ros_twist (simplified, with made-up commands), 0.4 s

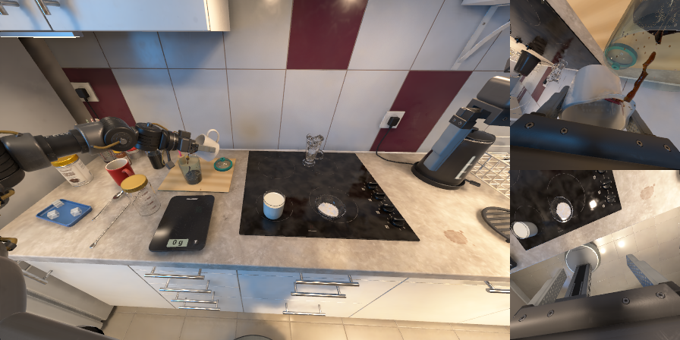R 409 -287 350, 0 0 -100, 0 -100 0, 110. L 678 322 150, 63 -61 -49, 58 78 -23, 86. Base. Head 11 39. Camera 135 17 514, 76 15 -63, 19 -98 0

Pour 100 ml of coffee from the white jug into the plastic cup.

right_twist: {linear: {x: 0.000, y: 0.000, z: 0.000}, angular: {x: 0.00, y: 0.00, z: 0.00}}
right_gripper: {position: 0.110}
left_twist: {linear: {x: 0.000, y: 0.000, z: 0.002}, angular: {x: 0.29, y: 0.22, z: 0.00}}
left_gripper: {position: 0.074}
cmd_vel: {linear: {x: 0.000, y: 0.000}, angular: {z: 0.000}}
head: {pan: 0.00, tilt: 0.00}
